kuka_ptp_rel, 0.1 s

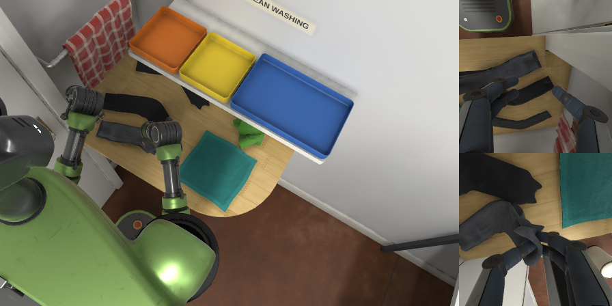R joints -40 4 111 26 -84 141, 388 98 144, 0 0 -100, -12 -99 0, 0, tips 0 -6 141, 12 7 144, -12 8 144. L joints 9 -15 140 -43 -98 -121, 358 353 211, 13 11 -98, 13 98 13, 53, tips 0 36 146, 12 -35 147, -12 -35 147. Torso joints 687. Base. Camera 67 -257 1284, 36 9 -93, 50 -86 11

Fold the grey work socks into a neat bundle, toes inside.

R: PTP_REL {A1 0.45, A2 -0.36, A3 0.57, A4 1.00, A5 -0.98, A6 -1.51}
L: GRIP(53.6)
